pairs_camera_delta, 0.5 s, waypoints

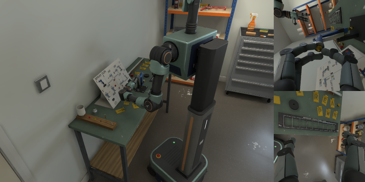R 312 -378 1792, -17 45 87, 26 -83 48, 126, tips 0 -75 146, 12 74 147, -12 74 147. L -3 -99 1578, 43 -55 72, -26 68 68, 2, tips 0 13 131, 12 -15 133, -12 2 126. Base. Camera 979, -3 -82 -57

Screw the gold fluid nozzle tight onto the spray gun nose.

R: position x=+0 y=+0 z=+1 index index_x=+0 index_y=+0 index_z=+0 middle middle_x=+0 middle_y=+0 middle_z=+0 | L: position x=+0 y=-2 z=+1 rotation rx=+0.4 ry=-0.3 rz=+0.9 grip=+10 thumb thumb_x=+0 thumb_y=+5 thumb_z=-1 index index_x=+0 index_y=-5 index_z=-1 middle middle_x=+0 middle_y=-6 middle_z=+0 | base forward=+0 left=+0 turn_left=+0.0
